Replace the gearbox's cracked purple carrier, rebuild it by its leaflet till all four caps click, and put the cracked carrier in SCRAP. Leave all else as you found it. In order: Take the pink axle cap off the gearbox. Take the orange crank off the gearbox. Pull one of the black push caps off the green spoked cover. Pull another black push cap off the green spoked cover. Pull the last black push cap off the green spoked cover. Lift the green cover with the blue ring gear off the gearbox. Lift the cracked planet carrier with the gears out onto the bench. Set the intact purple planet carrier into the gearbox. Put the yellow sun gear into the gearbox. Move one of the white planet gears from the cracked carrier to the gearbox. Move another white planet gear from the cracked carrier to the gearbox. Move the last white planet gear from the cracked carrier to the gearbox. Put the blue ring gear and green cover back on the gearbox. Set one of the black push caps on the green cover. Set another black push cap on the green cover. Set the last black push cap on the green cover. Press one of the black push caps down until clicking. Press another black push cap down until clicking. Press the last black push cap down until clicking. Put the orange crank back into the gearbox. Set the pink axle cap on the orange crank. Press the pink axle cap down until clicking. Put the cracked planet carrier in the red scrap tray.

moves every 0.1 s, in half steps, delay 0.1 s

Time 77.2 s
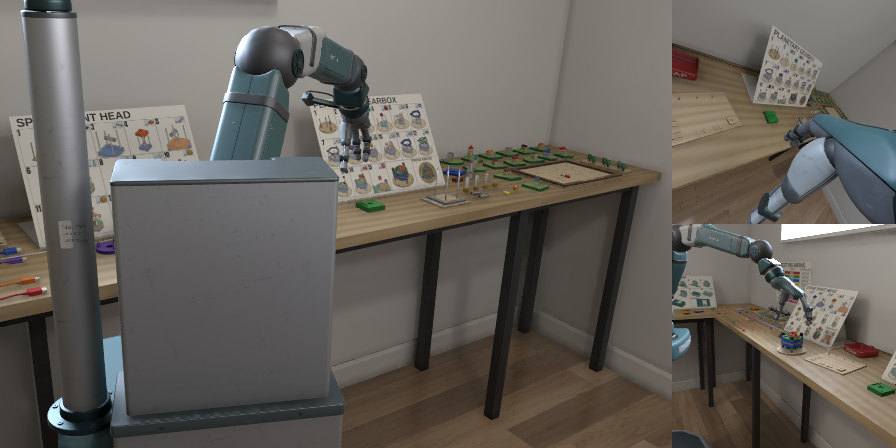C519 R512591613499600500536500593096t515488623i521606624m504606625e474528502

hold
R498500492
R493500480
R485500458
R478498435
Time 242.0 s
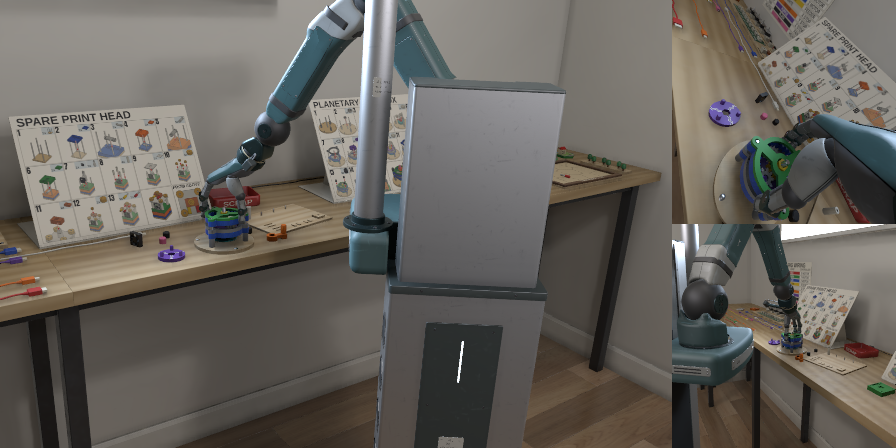C519 R440624607500600499408500540079t517500624i524594626m507594626e518502578

R500508500
R498506499500498500500
hold
hold
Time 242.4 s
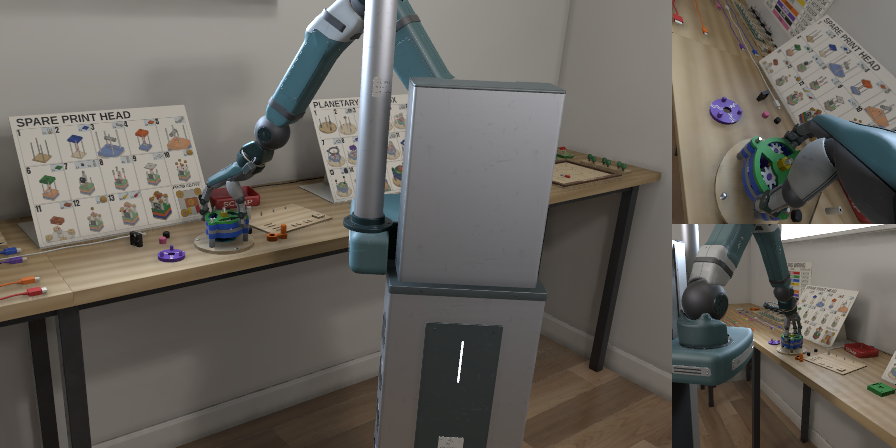C519 R440626607500600500408500540079t516500625i523594626m507594625e517503579

R501500498t496510501
hold
Rt498505500i500499500m500497500
Rt500499500i500499500m500499500
Rt500497500i500502500m500502500
Rt500495500i500503500m500504500
Rt500492499i500506500m500509500
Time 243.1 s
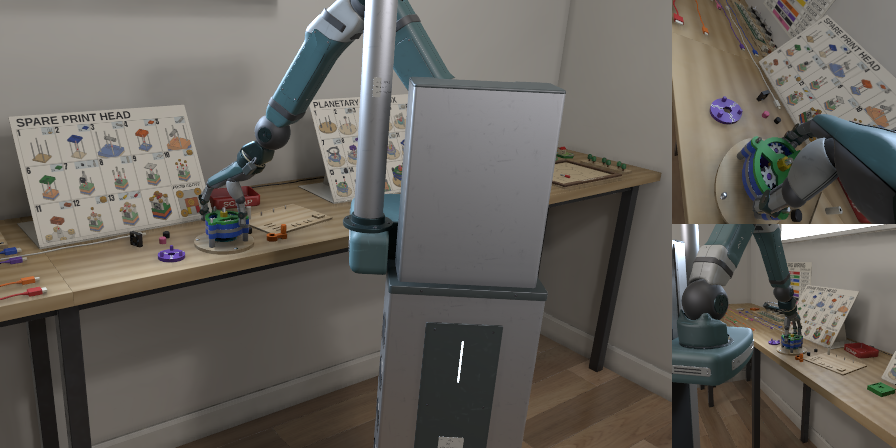C519 R441626608500600500408500540083t516498625i523596626m507596625e517503579

Rt499493499i500507499m500508500
Ri500504499m500505500
hold
R500494500
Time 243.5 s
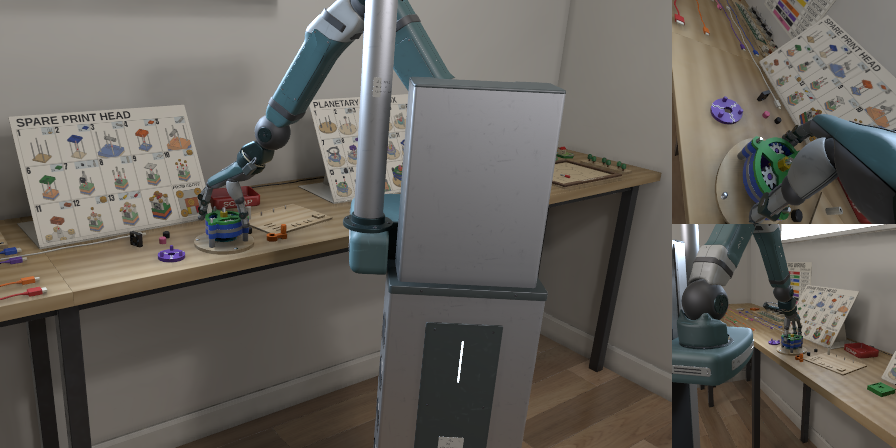C519 R441626607500600500408500540096t516490624i523601626m507604625e517503579

R500486500i500503499
R500470500
R500450500
R502442501500500500500
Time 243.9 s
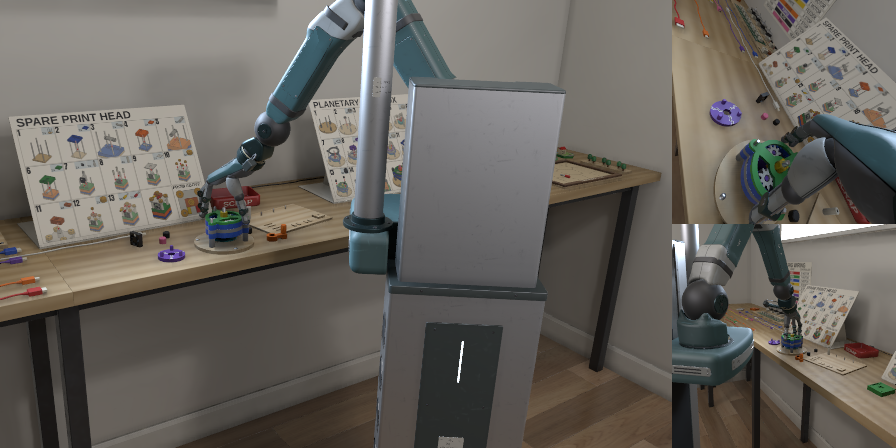C519 R440621607500600500408500540096t515490624i523600626m507604625e521500577

R503446502
R506466505
R512490507500502500500
R514510508500504500500
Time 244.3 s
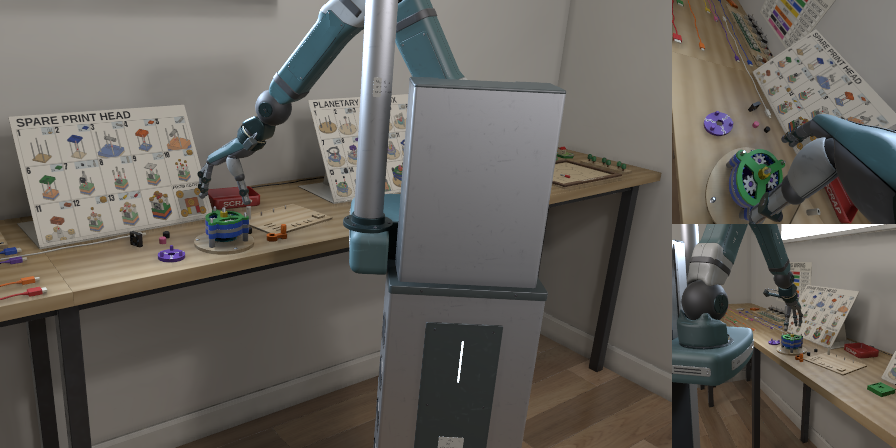C519 R441612608500600500408500540096t515490624i523600626m507604625e527497575

R508518506
R503516502
hold
hold
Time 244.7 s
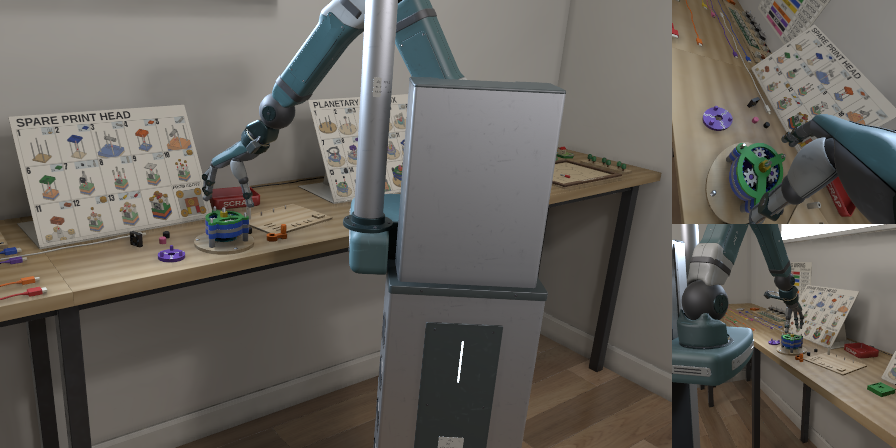C519 R443615609500600500409500541096t515490624i523600626m507604625e525498576

hold
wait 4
R500494500t500514500i501492499m500488500
R499486504
R498482516500502500500t500512500m500488500
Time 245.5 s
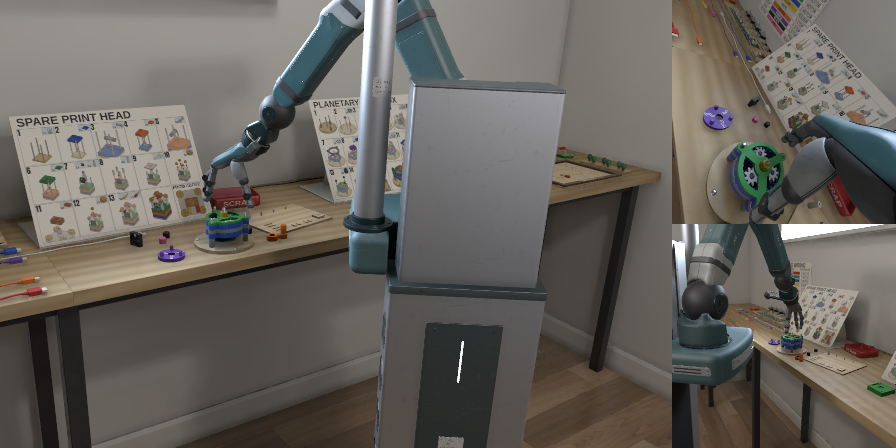C519 R443614609500600500409500541085t515497625i524595627m507598625e526497576

R495482532500506500500t500511500i500492499m500488500
R491488549500510500500t499514500i500488500m500488500
R491496562500512500500t500513500i500487500m500488500
R491500572500512500500t500511500i500488500m500488500
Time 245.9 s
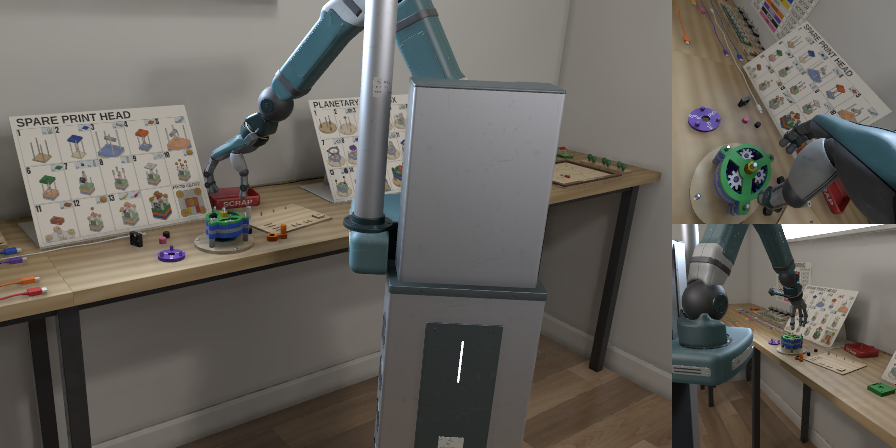C519 R441611617500600500411500546056t515513624i524584625m507583625e525498579

R490500577500512500500t500509500i500488500m500488500
R491502572502512501500t500509500i500488500m500489500
R493508563502510501500t500507500i500495500m500495500
R495524545t500503500i500496500m500496500
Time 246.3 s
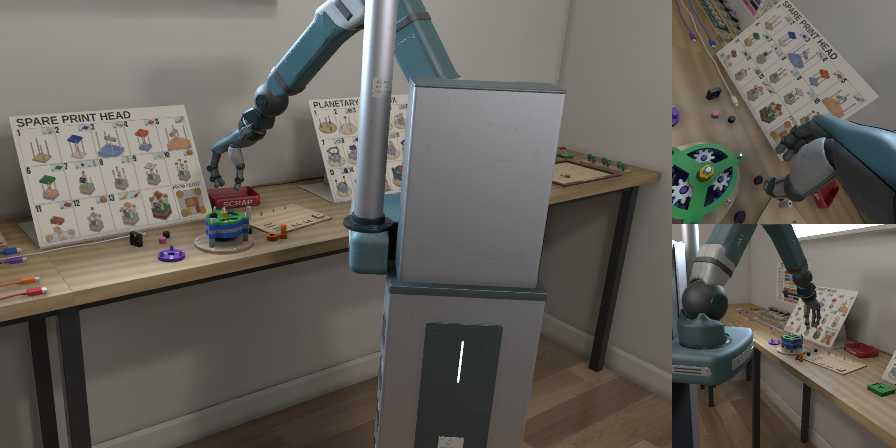C519 R439612631500600500415500553030t515524624i524569625m507569625e522502585

R497542526500504500500t500499500i500499500m500499500
R501558511t500503499i499496499m500497499
R502566504t500500499i500499500m499500500
R502562501t500504500i500498500m500498500
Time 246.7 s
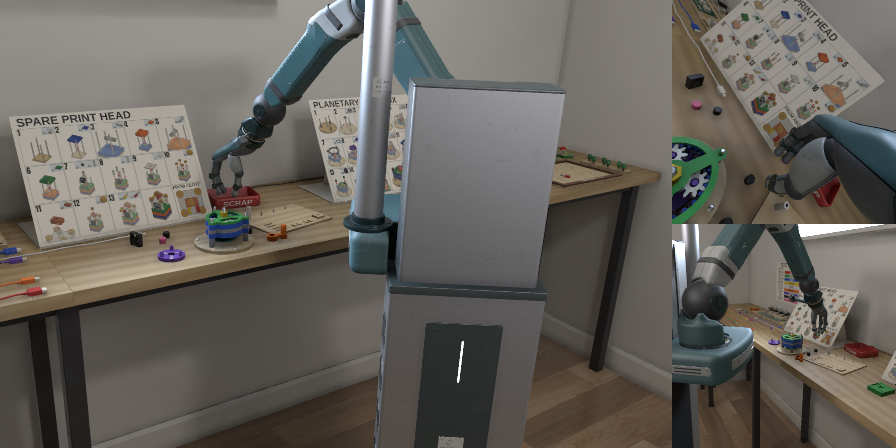C519 R439622636500600499417501556025t515526624i524566625m507566625e516508590

R500550500t500507499i500498500m500497500
R500534500t501508499i499497499m500496499
R500522500t500498500i500501500m500501500
R500510500
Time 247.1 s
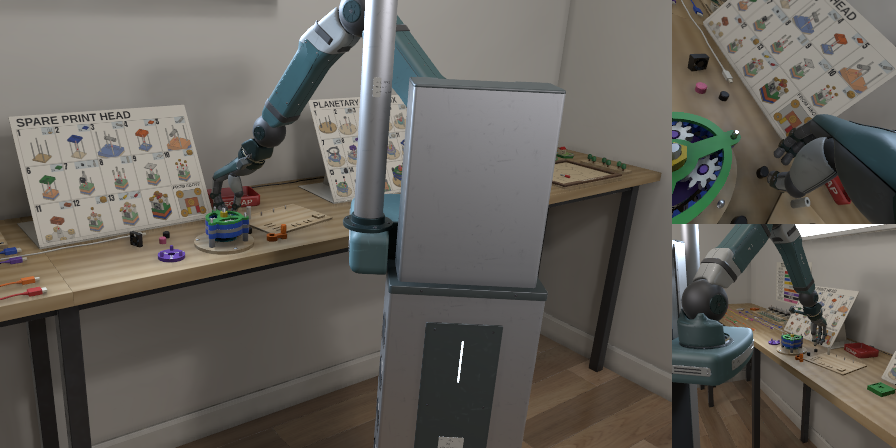C519 R438631636500600500417500556016t516533623i523564625m506563624e512512592

hold
hold
hold
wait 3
R501510493500498500500
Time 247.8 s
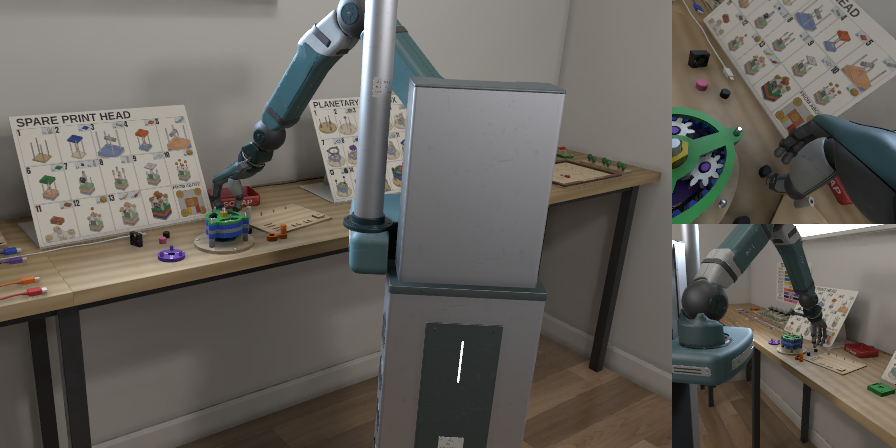C519 R438632636500600500417500556024t515527624i524566625m507566625e512512592

R502520488
R500528490500498500500
R501526496
R501518498
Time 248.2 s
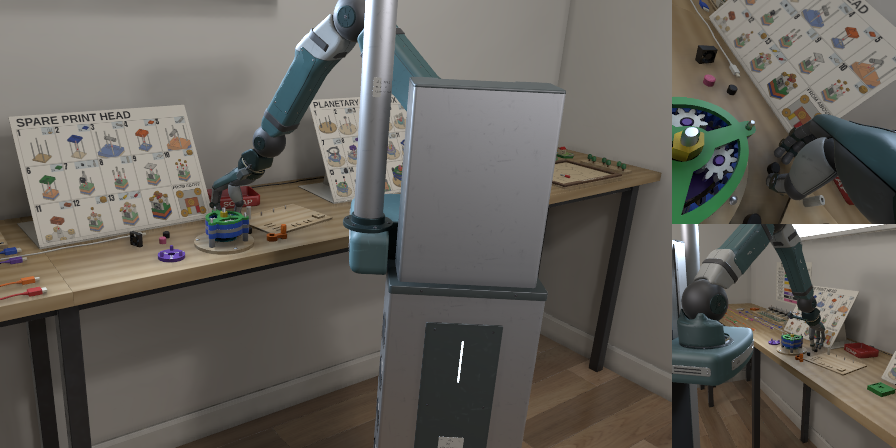C519 R439637635500600500416500554024t515527624i524566625m507566625e510514593

R500506500
hold
hold
Rt500504500i500496500m500496500
hold
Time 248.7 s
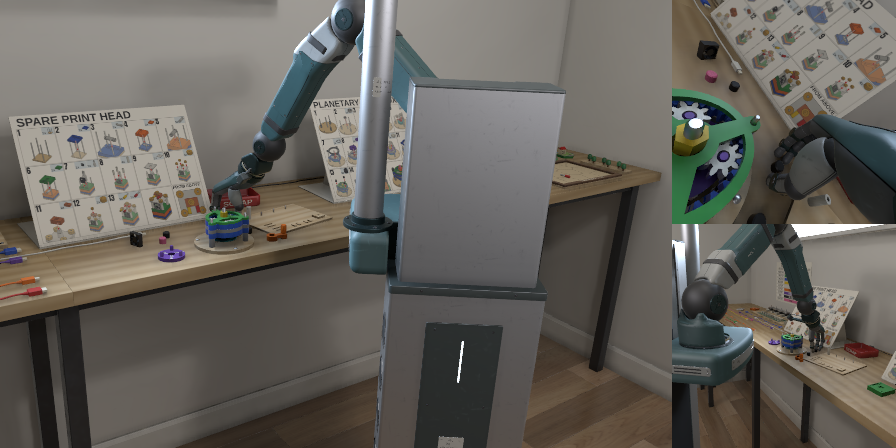C519 R439638635500600500416500554023t515528624i524565625m507565625e509515593

Ri500496500m500496500
Rt500503500i500496500m500495500
Ri500496500
Rt500503500i500496500m500495500
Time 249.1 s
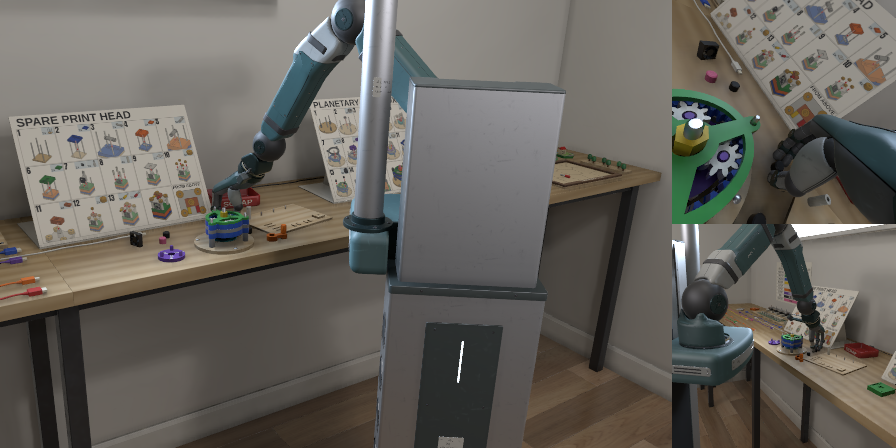C519 R439638635500600500416500554013t515532624i524560625m507560625e509515593

Ri500495500m500495500
Rt500498500i500495500m499500500
Ri500495500m500501500
Rt500505499i499499499m500497499
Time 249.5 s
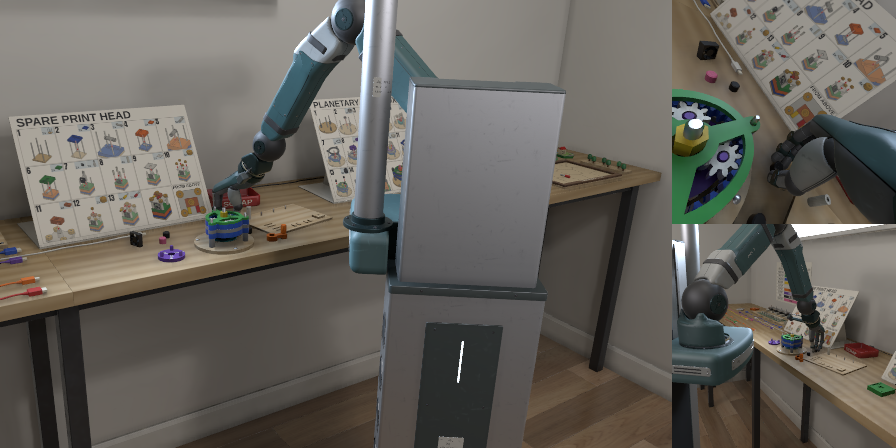C519 R439638635500600500416500554012t515530624i524555626m506558625e509515593

Rt501514496i499497498m500493497
hold
R500498500t501513496i499496498
R500488500t501513496i499495498m499493497
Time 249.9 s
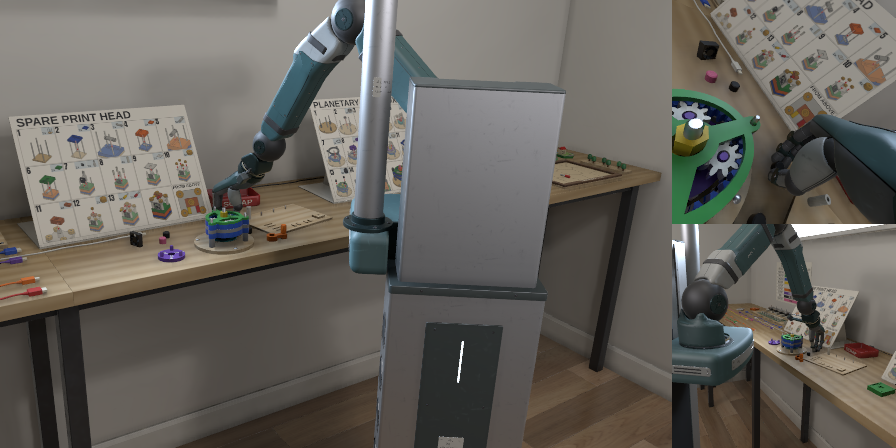C519 R439638635500600500416500554008t516534624i524556625m507557625e509515593

R500474497
R499450492500498500500
R497430485
R495416478500496500500t500513496i499494498m500492497
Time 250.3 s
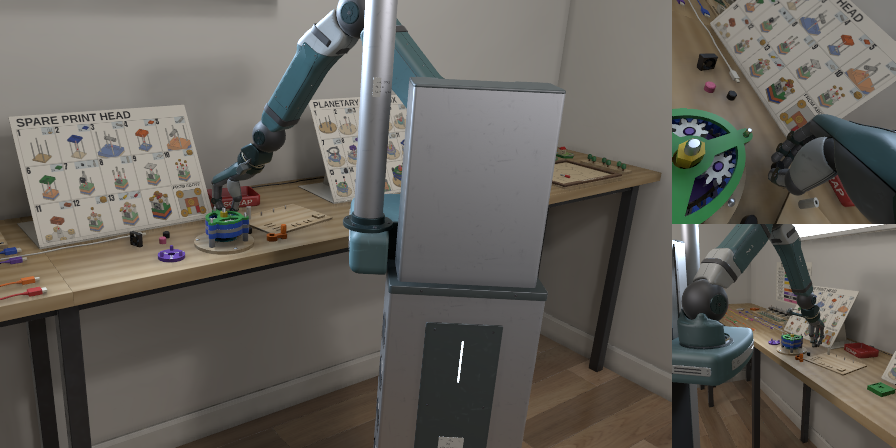C519 R438628633500600500416500554007t516534624i524556625m506557625e514509590

R492414468500494500500t500514496
R486428453500490500500m500492496
R483452441500488500500t500514495
R482486442498488499500t500515495i498494498m499491496
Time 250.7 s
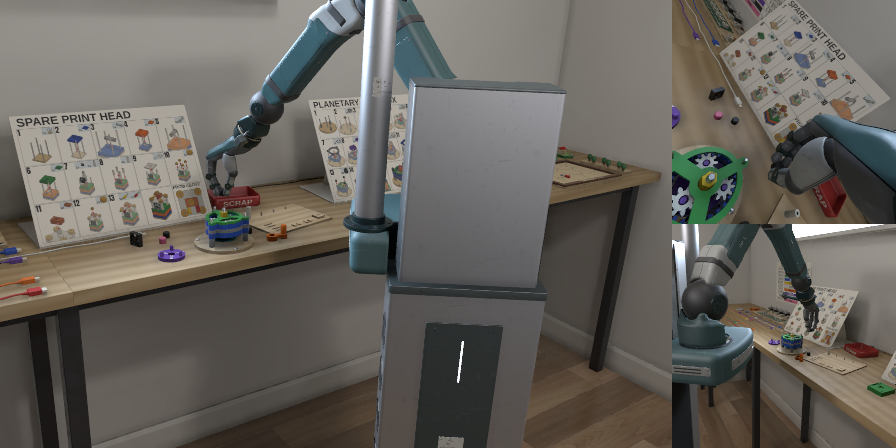C519 R436613624500600500412499548007t516534624i524555625m506557625e520502582

R485514452498490499500
R491530473m500491496
R496528489
R500516497t500516494i498493497m500491495
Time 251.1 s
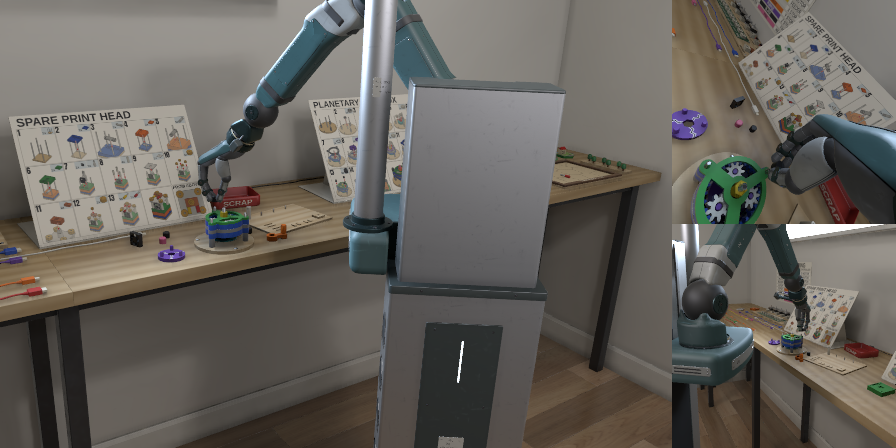C519 R434618618500600500410500544007t516535624i524555625m507557625e518503581

Rm499490495
Rt500517494
hold
R500500500
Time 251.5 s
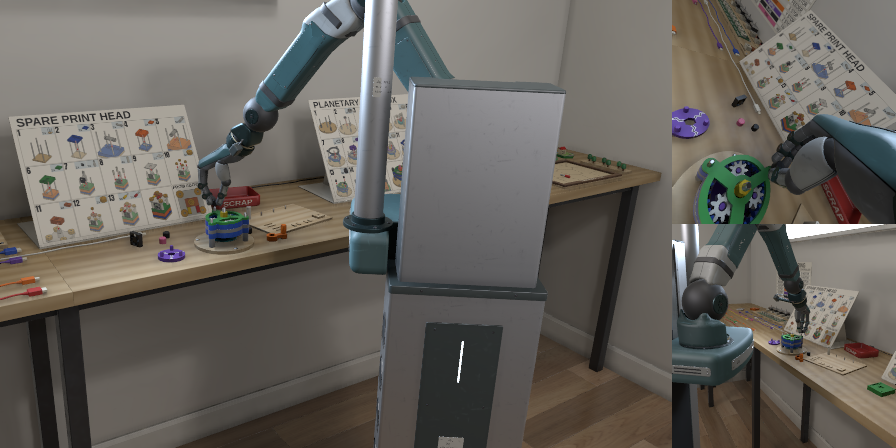C519 R434618617500600500410500544007t516535624i523555625m506557625e517503581

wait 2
R498504499
R497508500
R497508500
R500508500
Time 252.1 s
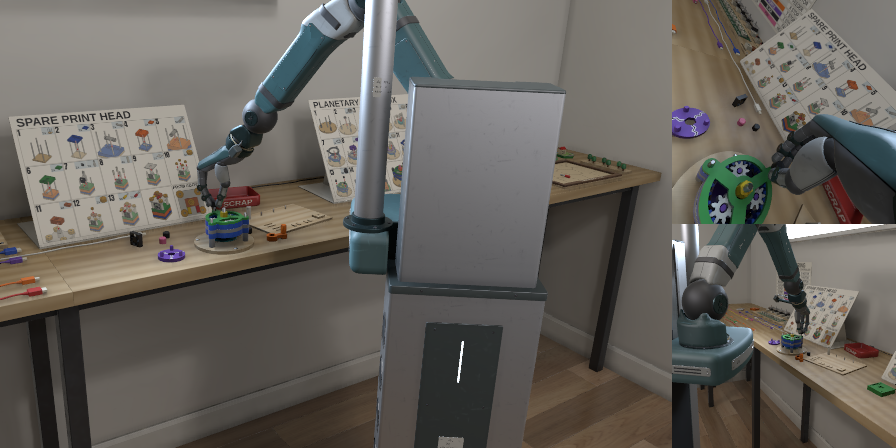C519 R433620617500600499410500544007t516535624i523555625m506557625e516504581

R501506498
R500506500
hold
hold
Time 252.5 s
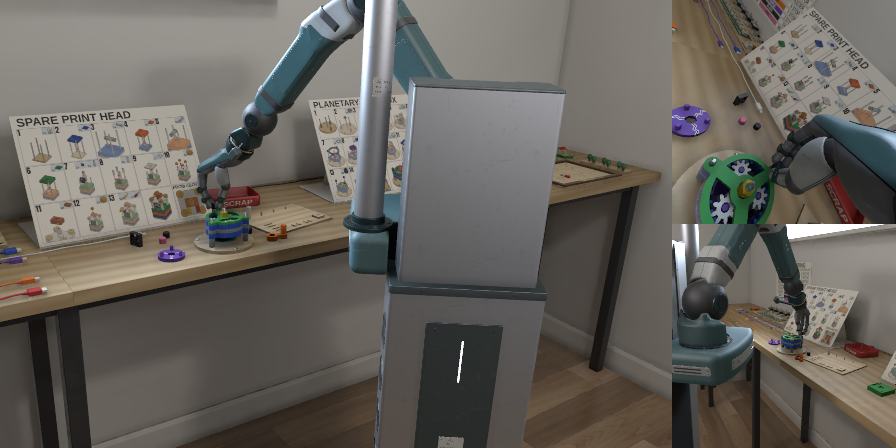C519 R433621617500600499410500544007t516535624i523555625m506557625e516505582

hold
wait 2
Rt500509497i500497499m500495498
Rt500499500i500499500m500499500
Rt500498500i500502500m500502500
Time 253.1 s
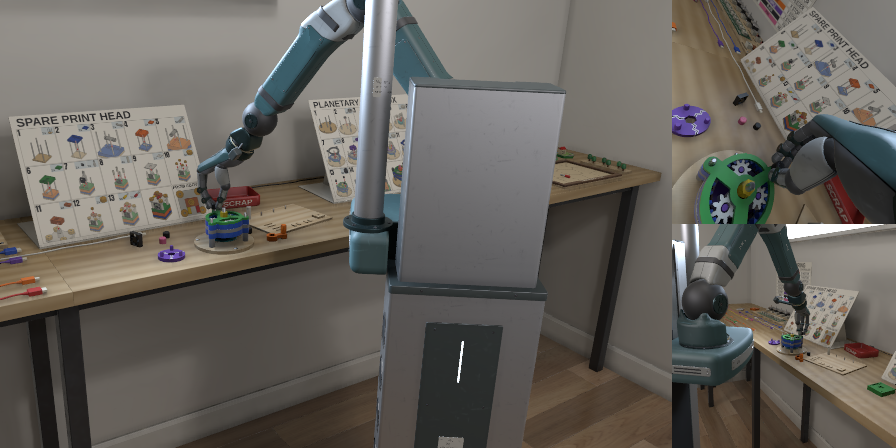C519 R433621617500600499410500544008t515533624i523555625m506557625e516505582

Rt500496500i500504500m500504500
Rt500494500i500509500m500510500
Rt500493500i500510500m500509500
Rt500497500i500507500m500506500
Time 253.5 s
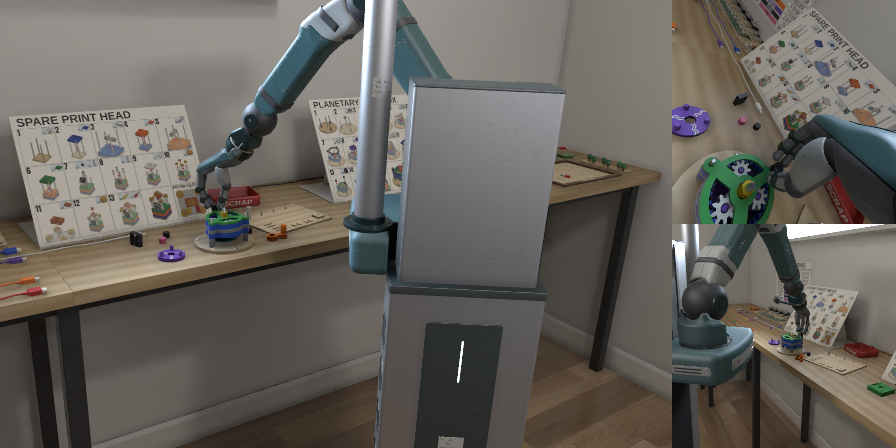C519 R433621617500600499410500544022t515527624i523563625m506565625e516505582

hold
R500494500
R500482500i500500501m500499500
R496468499500498500500
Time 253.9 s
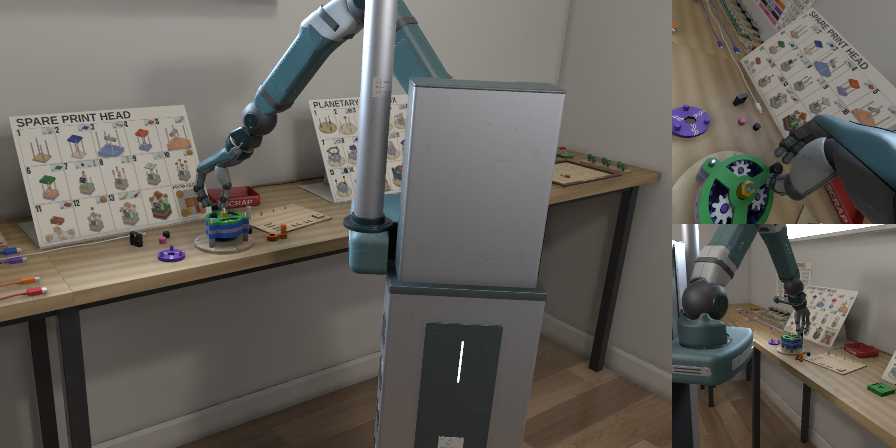C519 R433619617500600499410500544025t515527624i523566625m506567625e517504581

R483456499
R461466497500496500500
R440494495500494500500
R425528494500492500500
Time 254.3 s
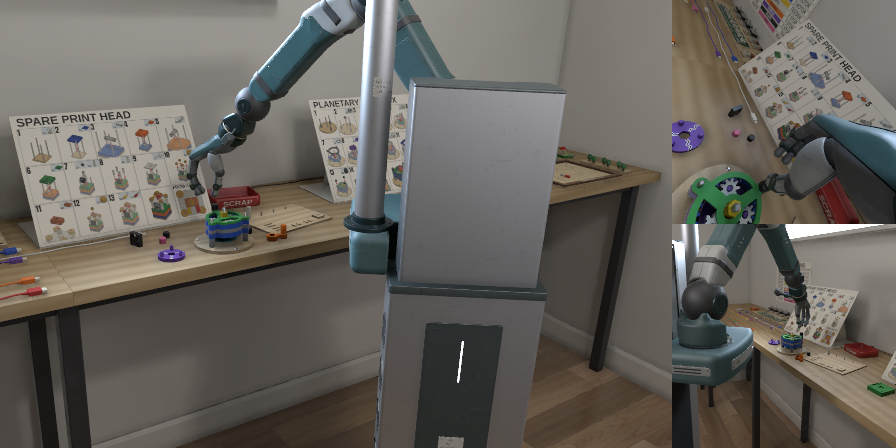C519 R426613617500600500409500541025t515527624i523566626m506566625e515505581

R421554496500492500500
R428568494502494501500
R437572493500496503500
R451560494500496503500
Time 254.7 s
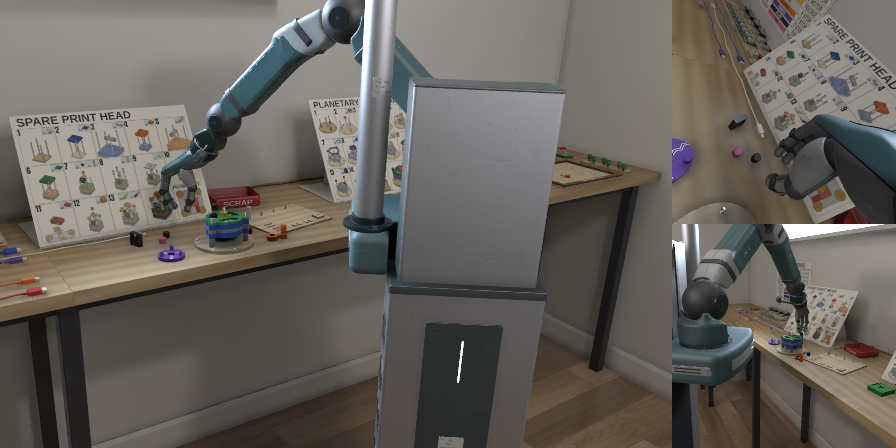C519 R410626616501600500407501537025t515527624i523566626m506566625e502517584

R467542497
R483522499
hold
hold
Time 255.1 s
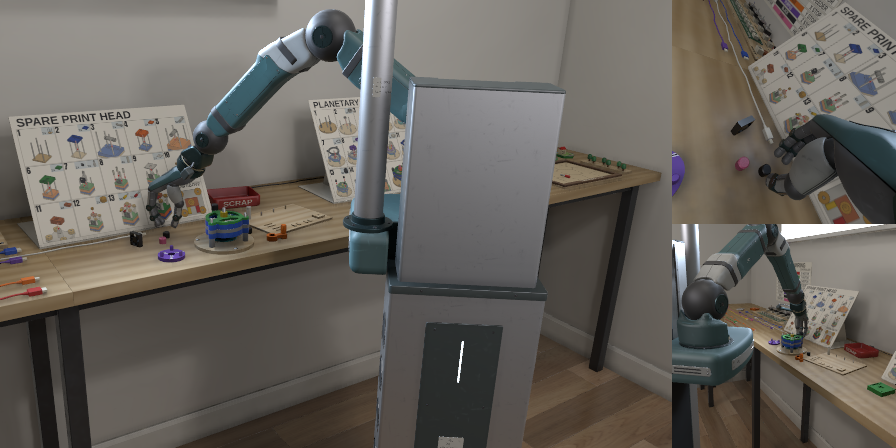C519 R406632616500600500407500536025t515527624i523566626m506566625e497523585

R501500498500500500500
hold
R500500500
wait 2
R502510494
R503520490500498500500
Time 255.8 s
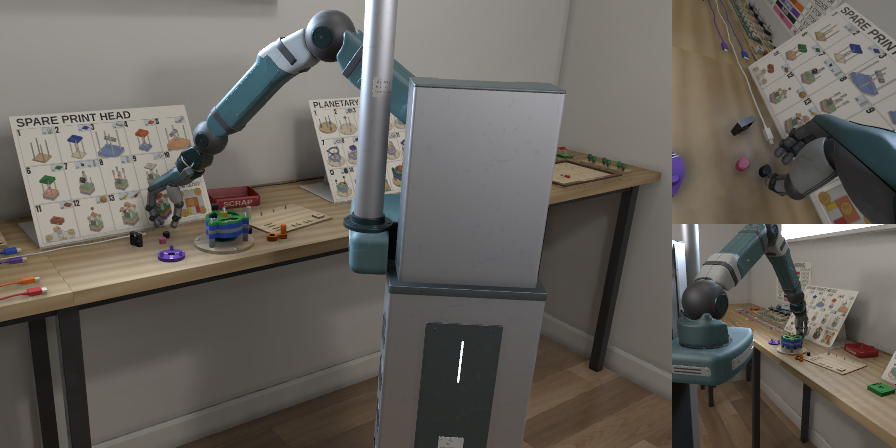C519 R406633615500600500407500536025t515527624i523566626m506566625e497523584

R502526491
R501526496
R501518498
hold
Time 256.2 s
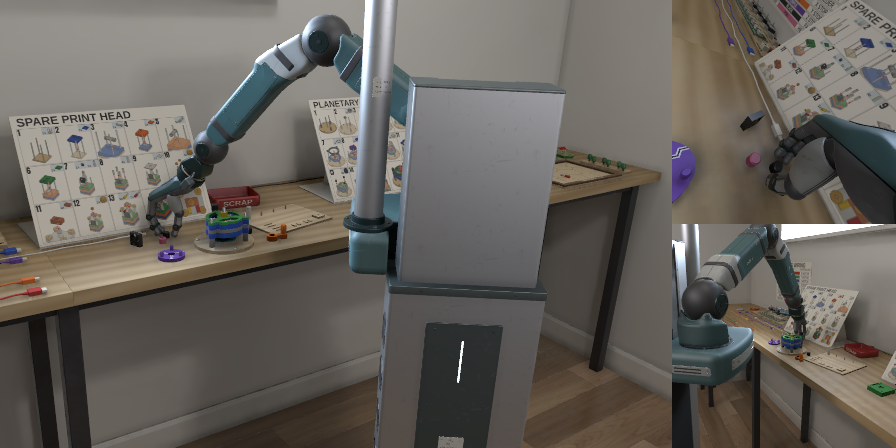C519 R406638614500600500406500535025t515527624i523566626m506566625e495525585

hold
hold
Rt500504501i500494500m500495500
hold
Rt500504500i500494500m500495500
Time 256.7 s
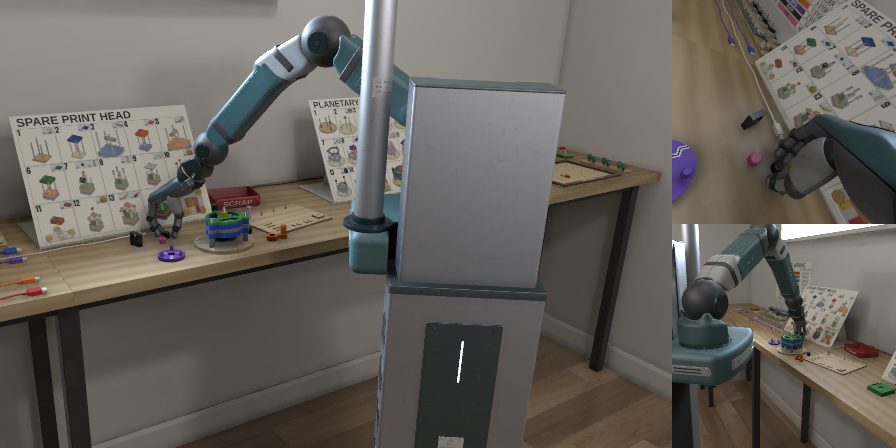C519 R406638614500600500406500535019t515529625i523562626m506563625e495525585

Rt500506500i500493500m500495500
Rt500506500i500494500m500495500
Ri500493500m500495500
Rt500502499i500497499m500499499
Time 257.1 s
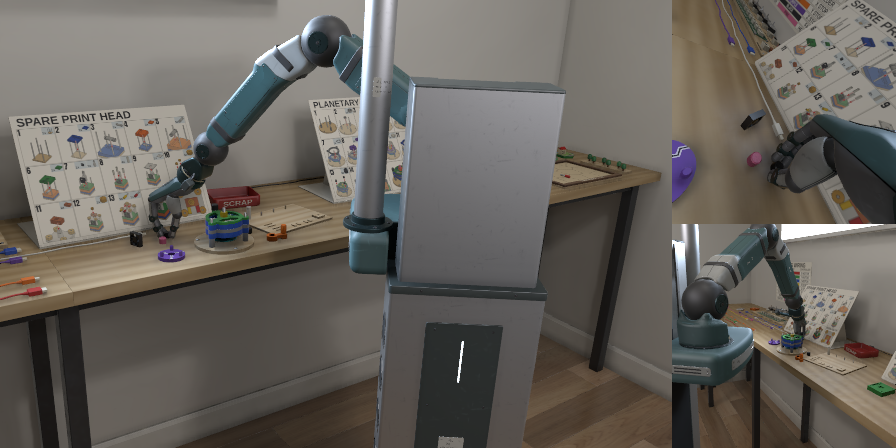C519 R406638614500600500406500535010t515533625i524557627m506558626e495525585

Rt500509497i499495498m500496498
Rt501517494i498493496m500493496
Rt502519493i498492496
R500498500t502514495i499493497m500494497
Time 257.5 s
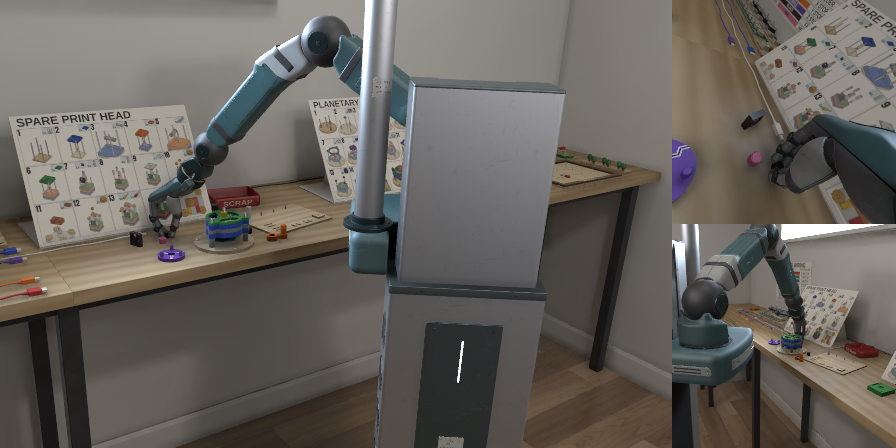C519 R406638614500600500406500535007t515535624i524555625m507558625e495525585

R500488500
R503474500m499493497
R509452495t501513496
R520434488
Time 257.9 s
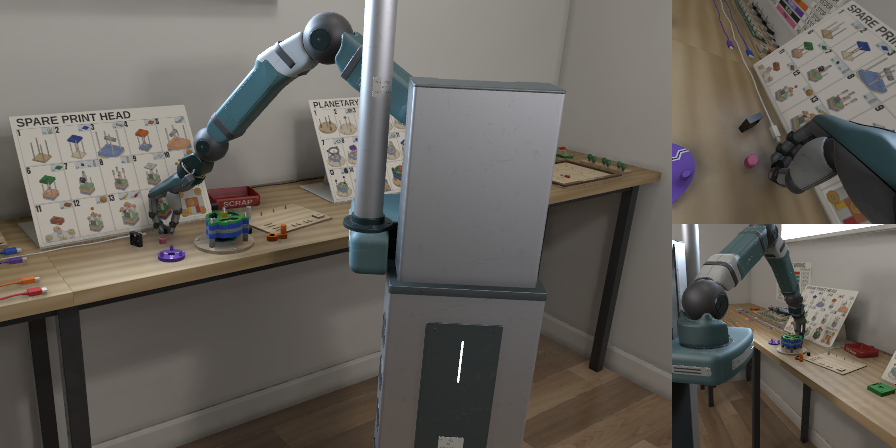C519 R407633614500600500406500535006t516535624i524555625m506558625e497522584

R537424479500498500500
R553426468
R565434460500498500500t501514496
R573444456498496499500t501516494i498492497m500492496
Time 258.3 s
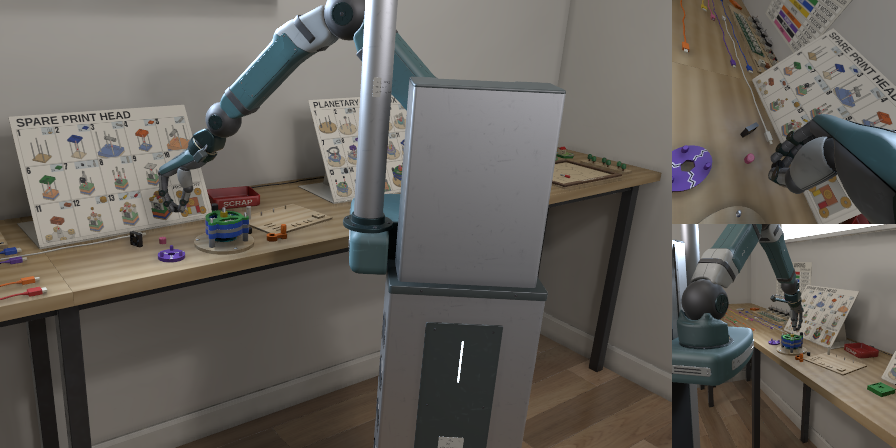C519 R417618608499600500406499534006t516535624i524555625m506558625e509508579

R577460454500496497500t501517494m500491496
R576480456500496497500t502518493i497491496
R563506463i497491497
R545524472500498500500
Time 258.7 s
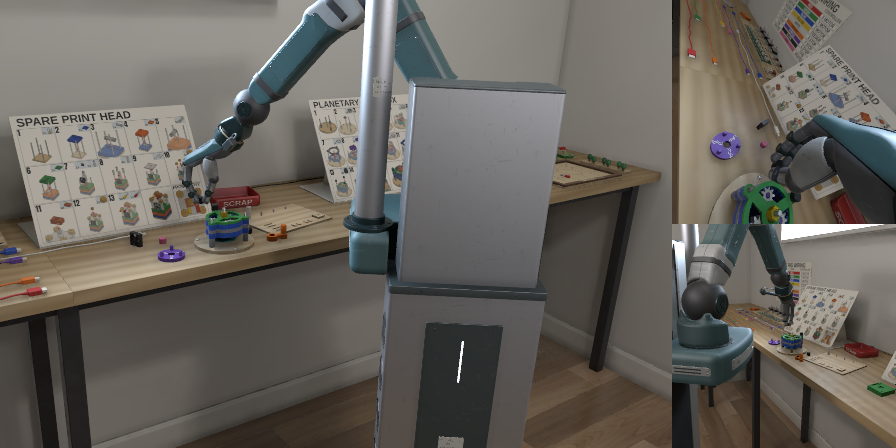C519 R432613599500600500405500532006t516536624i524555625m507558625e521499573

R522530485
R508528493t500511496i498493497m499493496
R501518498
Rt500512496
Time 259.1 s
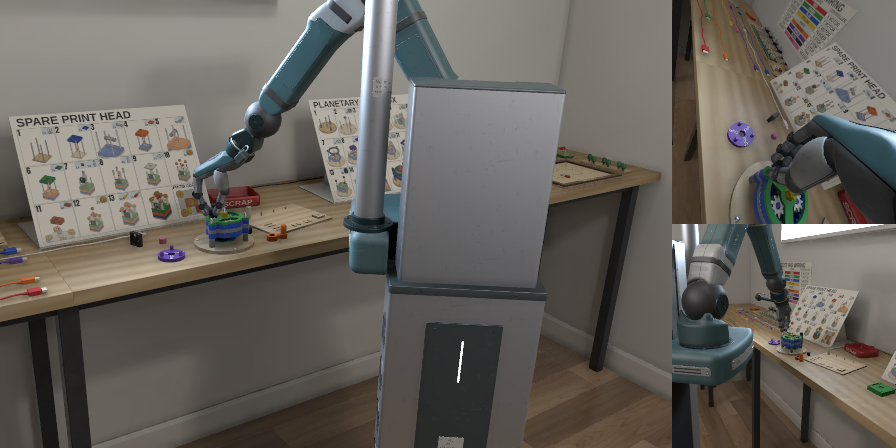C519 R435618597500600500405500531006t516535624i523555625m506557624e520500573

Ri499494498m500494498
hold
hold
hold
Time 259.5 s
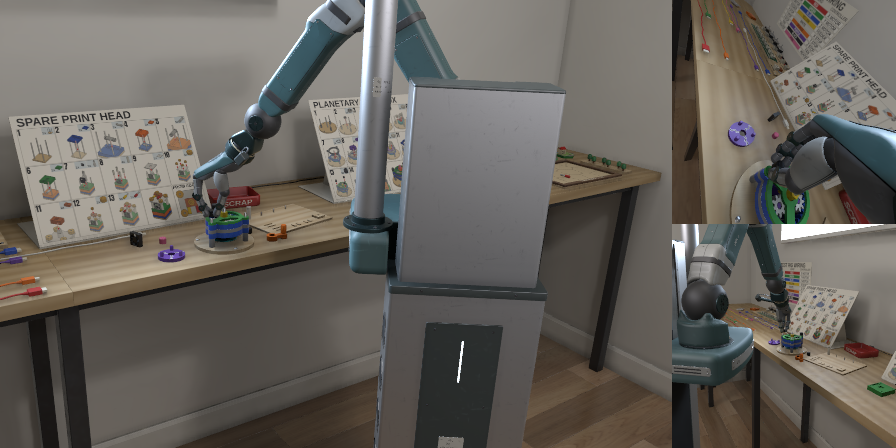C519 R435618597500600500405500531007t516535624i524555625m506558625e520500573

hold
R498504499
R498508499
R500510497
R501508498
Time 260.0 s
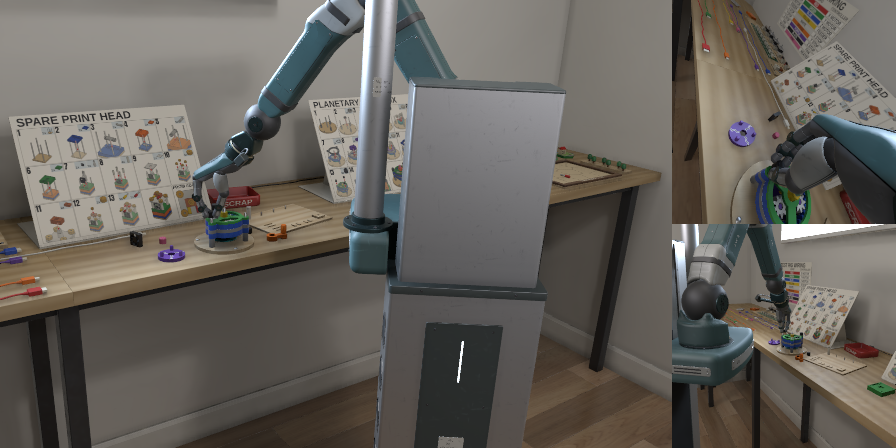C519 R435619597500600500405500531007t516535624i524555625m506558625e519501574

R500506500
R500504500
R500502500
hold
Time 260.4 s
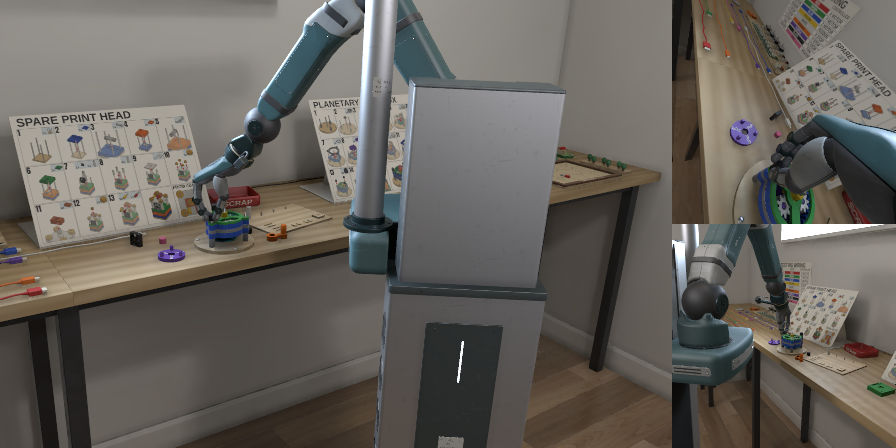C519 R435621597500600500405500531007t516535624i524555625m506558625e518501574

hold
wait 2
Rt500506498i499497499m500496498
Rt500501500i500499500m500499500
Rt500498500i500502500m500502500
